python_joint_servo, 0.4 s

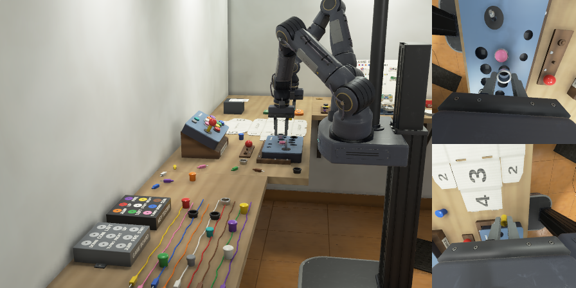R joints 29 14 8 130 -38 34 -80, 307 -319 133, 0 0 -100, -100 -1 0, 14. L joints -39 62 13 95 -37 44 -12, 338 -139 87, 0 0 -100, 100 0 0, 33. Torso joints 570. Base. Camera 197 1953 640, 20 -94 -28, -98 -20 -2
right.servo_j([0.500, 0.250, 0.135, 2.273, -0.669, 0.595, -1.392])
right.gripper.move(0.014)
left.servo_j([-0.684, 1.090, 0.223, 1.666, -0.644, 0.776, -0.201])
left.gripper.move(0.033)
torso.move(0.570)
base.move(0.000, 0.000, 0.000)

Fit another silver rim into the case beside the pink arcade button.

right.gripper.move(0.010)
left.servo_j([-0.686, 1.125, 0.205, 1.665, -0.660, 0.739, -0.190])
left.gripper.move(0.023)
